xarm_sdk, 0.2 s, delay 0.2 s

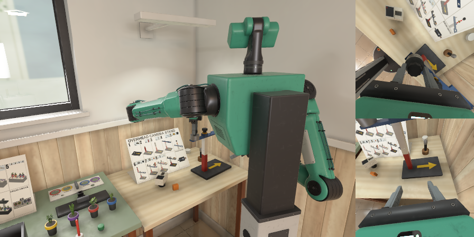R 358 -116 196, 66 39 -64, 51 -86 0, 69. L 495 102 329, 0 1 -100, 85 -52 0, 46. Base. Camera -729 503 766, 94 -22 -26, -24 -97 -3
right.set_servo_cartesian([358.2, -116.0, 196.0, -179.7, -50.1, 30.1])
right.set_gripper_position(535)
left.set_servo_cartesian([495.4, 102.3, 328.8, -179.9, -0.4, 58.7])
left.set_gripper_position(355)
base.move(0.0, 0.0, 0.0)

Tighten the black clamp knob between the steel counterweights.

right.set_servo_cartesian([358.3, -116.1, 196.0, -179.6, -50.1, 30.0])
left.set_servo_cartesian([495.2, 102.0, 329.2, -179.9, -0.5, 30.0])
left.set_gripper_position(0)
